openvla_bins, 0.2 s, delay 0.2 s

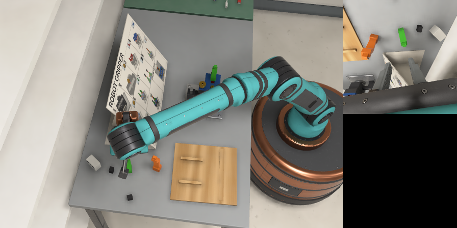R -131 116 1225, -4 19 98, -100 7 -6, 38. Camera 2082, 2 -52 -85

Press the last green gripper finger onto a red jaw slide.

127 130 130 128 128 128 88
